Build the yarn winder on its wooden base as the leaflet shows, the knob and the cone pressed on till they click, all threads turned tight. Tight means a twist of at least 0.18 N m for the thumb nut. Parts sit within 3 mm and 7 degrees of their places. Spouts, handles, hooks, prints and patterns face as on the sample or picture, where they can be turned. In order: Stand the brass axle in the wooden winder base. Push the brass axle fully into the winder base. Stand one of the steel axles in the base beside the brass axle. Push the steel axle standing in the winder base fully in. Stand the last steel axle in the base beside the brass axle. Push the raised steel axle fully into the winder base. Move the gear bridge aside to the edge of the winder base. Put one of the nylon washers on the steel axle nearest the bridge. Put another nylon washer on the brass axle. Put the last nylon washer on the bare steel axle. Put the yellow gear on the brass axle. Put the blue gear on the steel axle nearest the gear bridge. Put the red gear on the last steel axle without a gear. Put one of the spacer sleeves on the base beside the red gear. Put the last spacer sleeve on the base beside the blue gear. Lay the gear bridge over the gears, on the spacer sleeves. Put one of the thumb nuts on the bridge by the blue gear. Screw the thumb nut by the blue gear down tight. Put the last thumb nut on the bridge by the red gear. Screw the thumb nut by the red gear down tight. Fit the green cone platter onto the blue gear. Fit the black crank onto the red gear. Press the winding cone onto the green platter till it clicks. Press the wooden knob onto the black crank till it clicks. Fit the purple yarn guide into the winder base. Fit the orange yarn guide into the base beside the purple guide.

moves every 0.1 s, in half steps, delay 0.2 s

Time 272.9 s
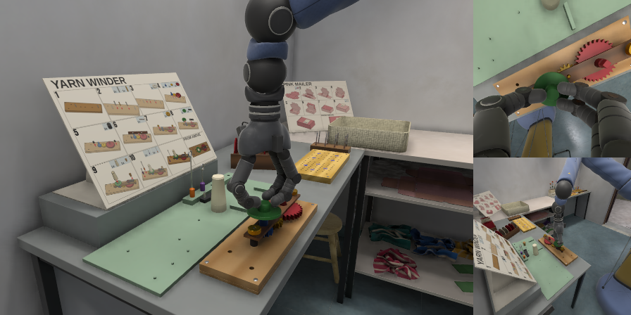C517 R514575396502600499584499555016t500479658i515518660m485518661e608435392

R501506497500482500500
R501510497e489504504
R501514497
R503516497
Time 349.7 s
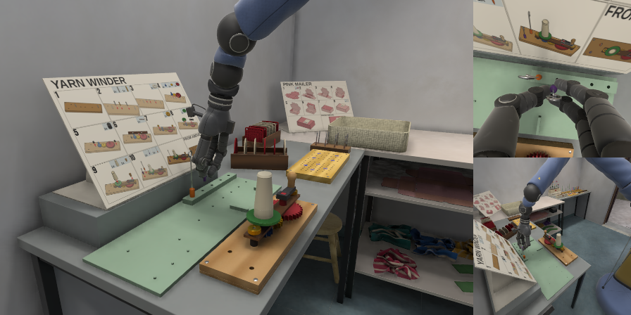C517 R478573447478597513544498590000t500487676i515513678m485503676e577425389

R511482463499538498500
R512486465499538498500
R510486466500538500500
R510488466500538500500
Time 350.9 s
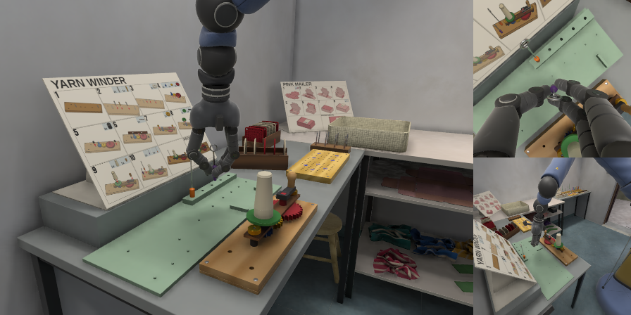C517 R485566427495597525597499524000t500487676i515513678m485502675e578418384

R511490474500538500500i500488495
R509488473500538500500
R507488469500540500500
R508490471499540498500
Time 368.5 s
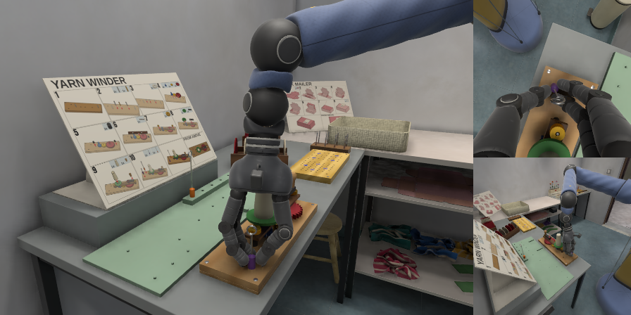C517 R508586369494597477403499523003t500488677i515518678m485509678e617472405

Ri500489496
hold
hold
R502498495510514503500
R505500490519526505500
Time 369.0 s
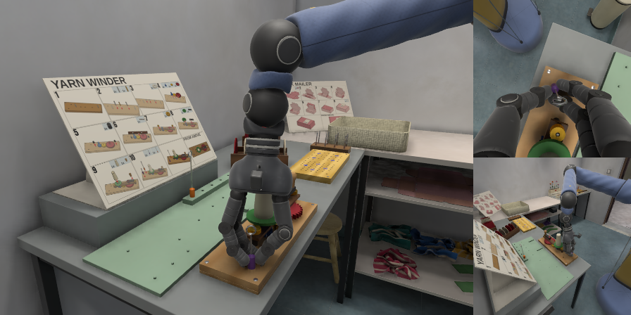C517 R508587369494597477403499523000t500490675i515517678m485503675e617472405

R505498490514530503500
R503500492506530500500
R500500496502532499500
R500498496500530500500
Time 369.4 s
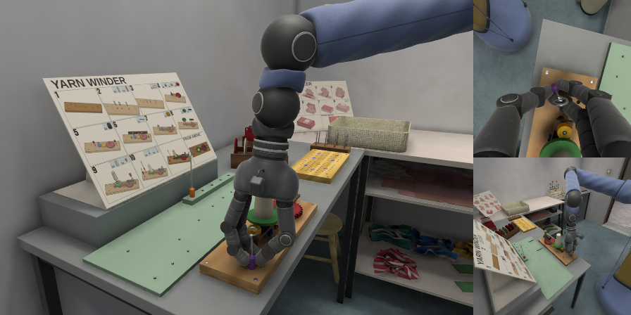C517 R509587368489599487408495539000t500490675i515517677m485503675e620475405

R500498496500518500500
R500498496500506500500
hold
hold
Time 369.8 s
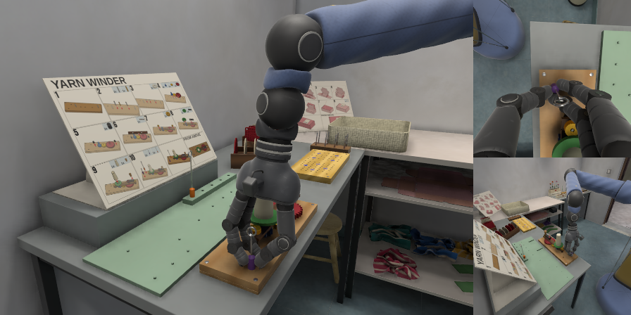C517 R509587368487599489416494554000t500490675i515517677m485503675e622478405

R501500497503504503500e507508497
R503502497506508504500e511502496
R503500497506506504500
hold
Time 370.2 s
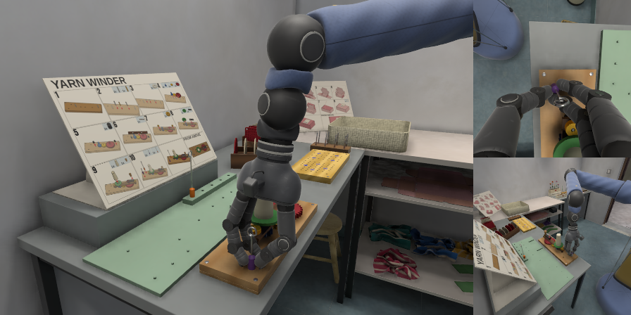C517 R509587368485599491417493556000t500490675i515517677m485503675e622478404

hold
R499500498
Rt500508497
hold
R501498497t500506498i500492498m500499500
Rt500502499i500497499
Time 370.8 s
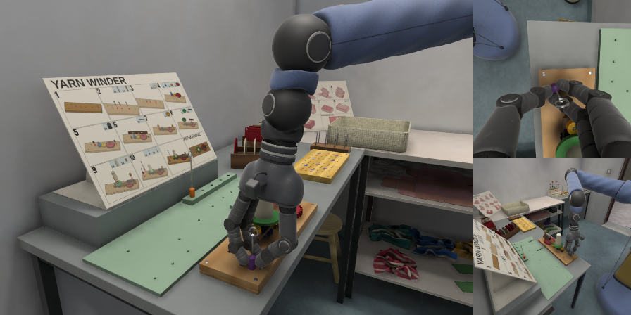C517 R509587368484598493418491557000t500490675i515517677m485503675e624478404

R501498497t500499500i500501500m500501500
Rt500498500i500502500m500502500
Rt500497500i500503500m500504500
R499498498t500496500i500503500m500505500
Rt500488501i500510500m500515502
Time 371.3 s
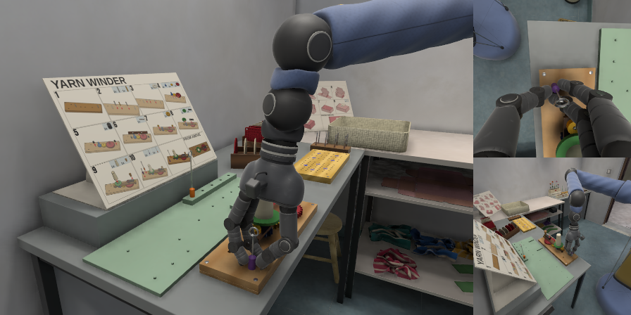C517 R509587368484598493418491557000t500489675i515519678m485504675e624478404

Rt500489501m500515502
Rt500490501i500504500m500513502
Rt500492501i500498500
R499496498t500493501i500496500
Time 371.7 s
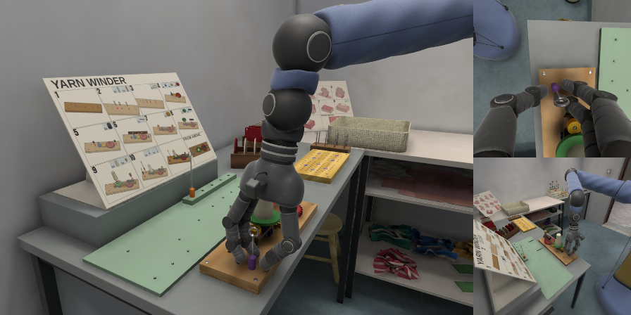C517 R509587368484598493418491557019t500480676i515527678m485517677e624478404

R499486498t500498500
R499476496t500501500i500498500
R500470496t500502500
R500466496t500502500
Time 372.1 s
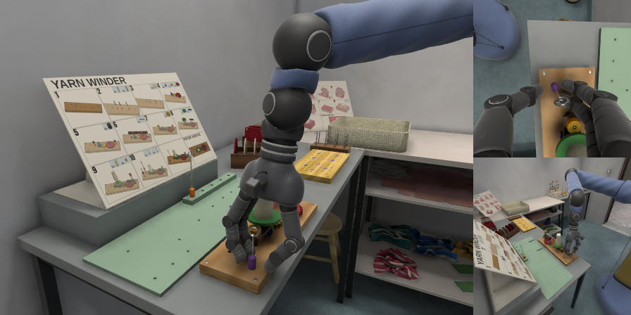C517 R509586368484598493418491557029t500472677i515525678m485523678e624477404

R499458498
R499446498
R499428498500496500500
R499416498499488498500
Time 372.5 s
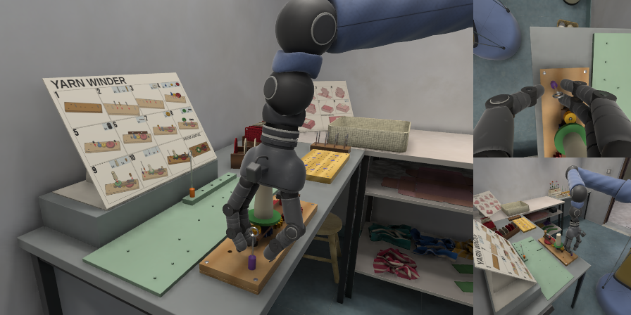C517 R509579368484598493418491557027t500474677i515524678m485523678e625473402

R499426498499476498500e509442479
R498442501500466500500e504422471
R498452505498460501500e500430472
R495456508497460499500
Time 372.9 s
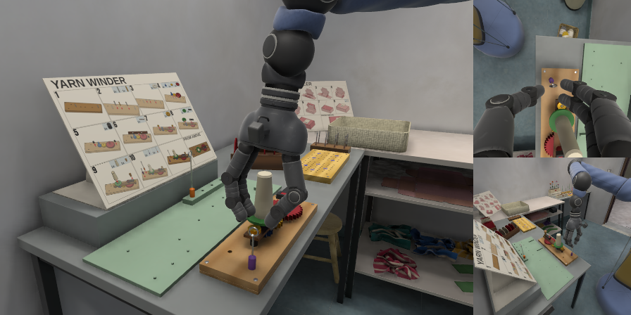C517 R509564368485599492413491549026t500475677i515524678m485523678e627461398

R492462514498460501500
R491466516500462500500
R490470519500462500500
R488472520500460500500
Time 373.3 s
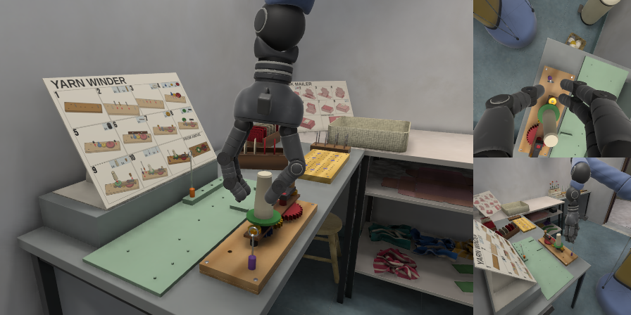C517 R508555370488598487403492522026t500475677i515524678m485523678e625448394

R487476522500460500500
R487480522499462498500
R487484522499462498500
R487486522500460500500
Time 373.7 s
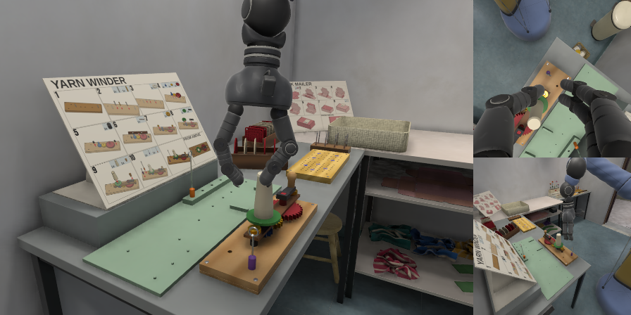C517 R506550375493598484401492493026t500475677i515524678m485523678e620440392

R488486524500460500500
R488488524500462500500
R489490521500462500500
R489490521500462500500
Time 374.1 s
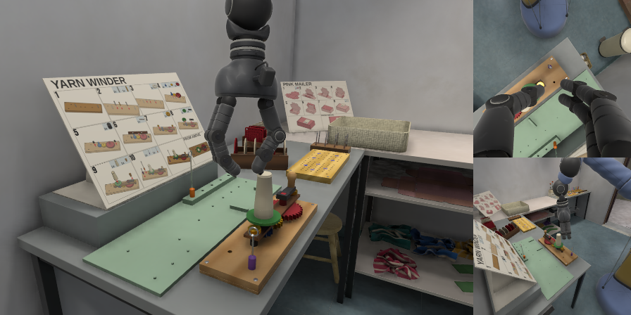C517 R503547380499598482407493465026t500475677i515524678m485523678e611432389

R489492521500462500500
R486494520502462499500
R486492520502462499500e453482495
R487492522502460499500
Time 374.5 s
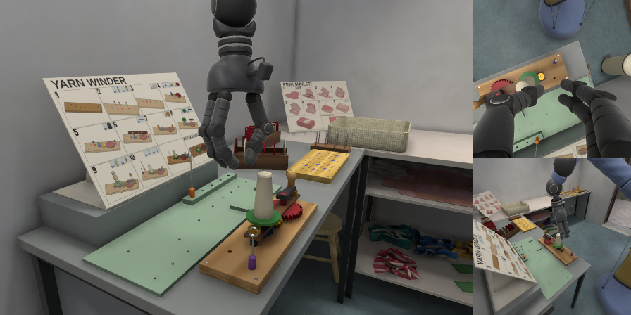C517 R500546385505598481420493440026t500475677i515524678m485523678e602425387

R489494521500460500500
R490494519500462500500
R489496517502462499500
R488494520502462499500
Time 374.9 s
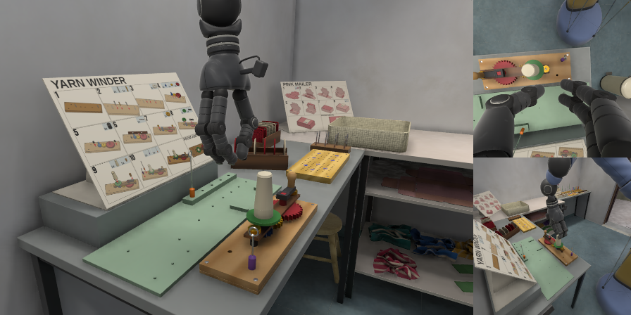C517 R497545390511598484441493419026t500475677i515524678m485523678e592419384

R488496520502460499500
R488496520502460499500e459492494
R491496521502462499500e463498497
R488496520502462499500e470508505
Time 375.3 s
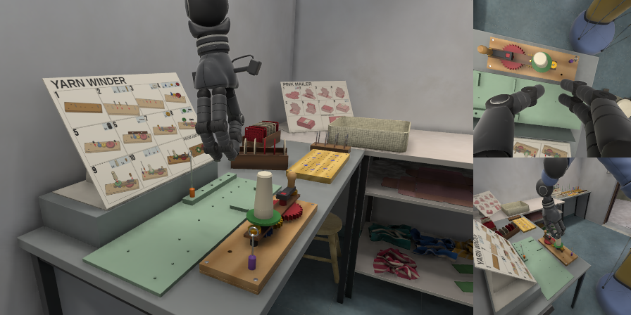C517 R495545395516598488466494406026t500475677i515524678m485523678e583413380

R488496520502462499500e475516512
R490498519502460499500e472508506
R490496519502460499500
R489496517502460499500
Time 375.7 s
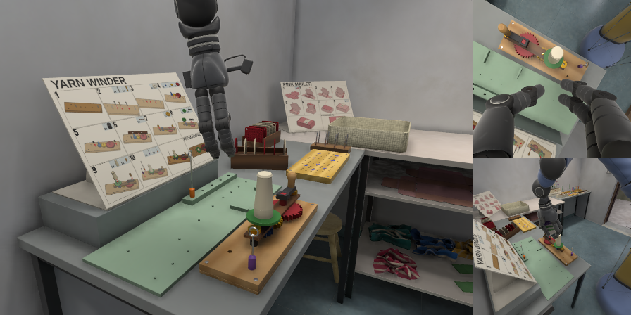C517 R492545400519598493495494400026t500475677i515524678m485523678e576414381

R488494518502462499500e474498495
R490496519502462499500e488516513
R490498519502462499500e490516513
R492498518502464499500
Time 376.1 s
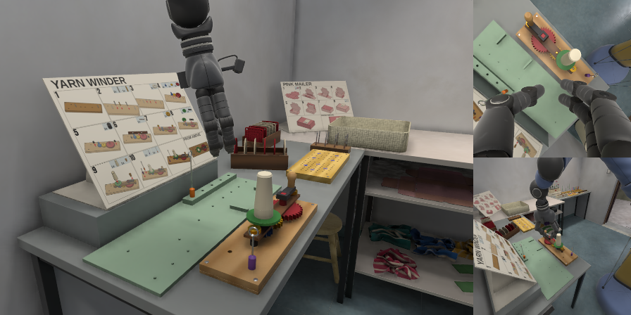C517 R490544404521598500524495403026t500475677i515524678m485523678e571412379

R493496509503476501500
hold
R501496497
hold
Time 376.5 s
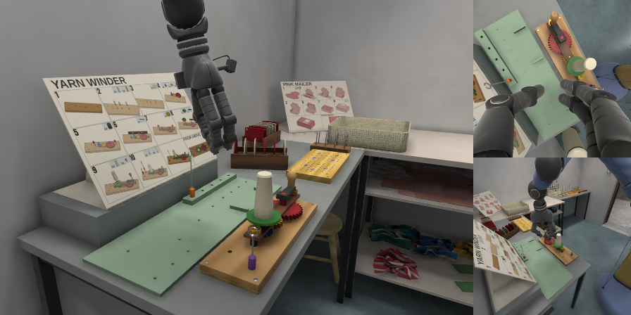C517 R488545409521598505546495412026t500475677i515524678m485523678e569413379

hold
hold
R496496506500484500500
R491496514500468500500e493510509
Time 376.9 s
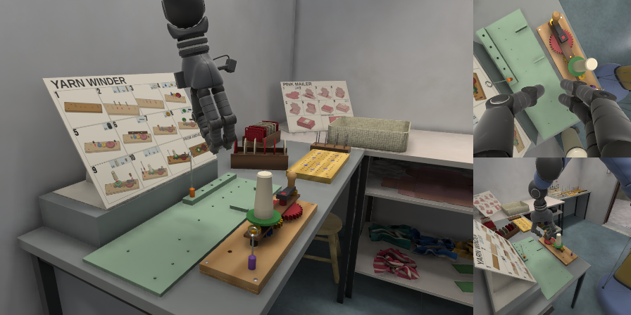C517 R487545409520598506547496412026t500475677i515524678m485523678e569413379

R488496520502462499500e499522520
R491496521502462499500e499518515
R491496521502460499500
R490496519503460501500
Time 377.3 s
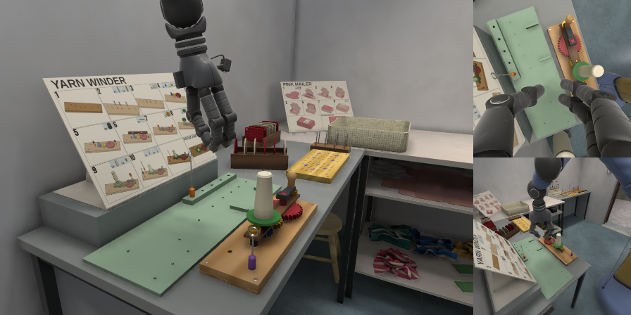C517 R486544412519598509562495422026t500475677i515524678m485523678e569414380

R488496518503460501500
R488496520503460501500e505516513
R489496521503460501500e515530527
R490498523503462501500e515524522
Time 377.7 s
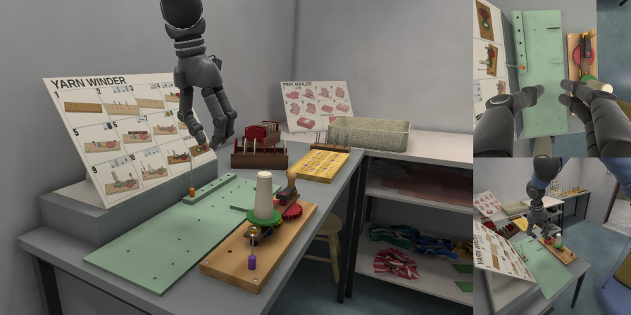C517 R483544417516598515582496443026t500475677i515524678m485523678e569413380

R490496523503462501500
R487494522503460501500
R487494522501460502500
R488496524501462502500
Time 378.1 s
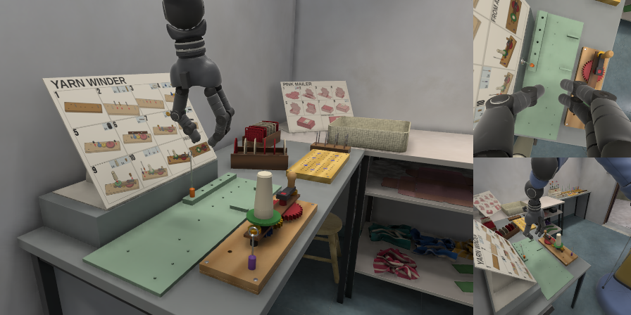C517 R480545423510597520595497469026t500475677i515524678m485523678e572416382

R489498526503462501500
R489500526503462501500
R485500527501460502500
R485500527501460502500
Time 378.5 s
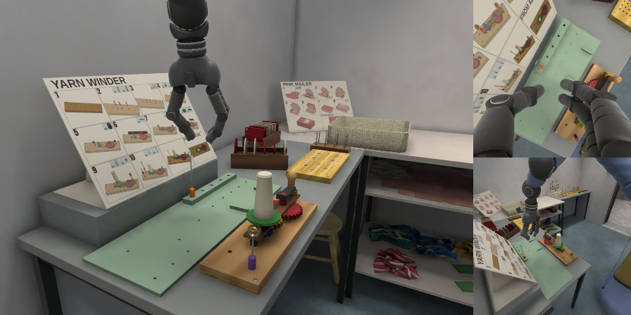C517 R477544428504597523600497497026t500475677i515524678m485523678e573416382

R486504529503462501500
R486510529503462503500
R484518530501460504500
R487524528501462502500
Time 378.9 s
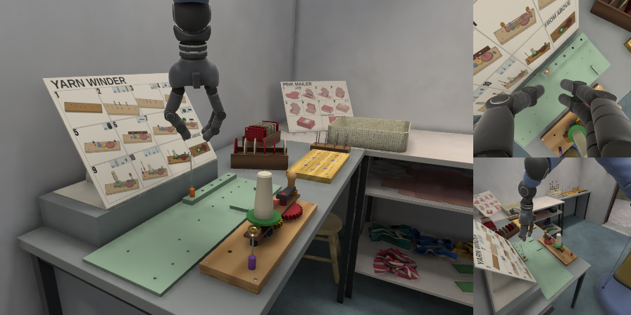C517 R474545435497597523596497526026t500475677i515524678m485523678e575417383

R490530519501470502500
R495530508501478502500
R501516502501488502500
hold
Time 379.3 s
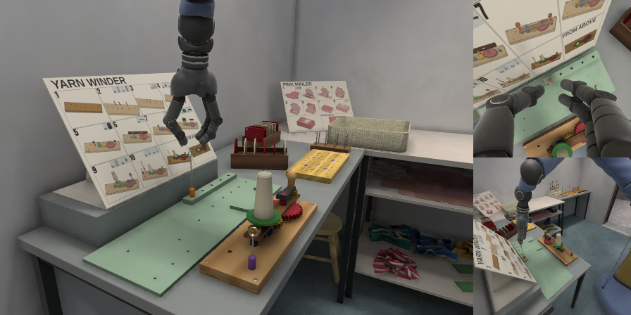C517 R470551441490597521586498551026t500475677i515524678m485523678e575421386

hold
hold
R495514493
R492532490
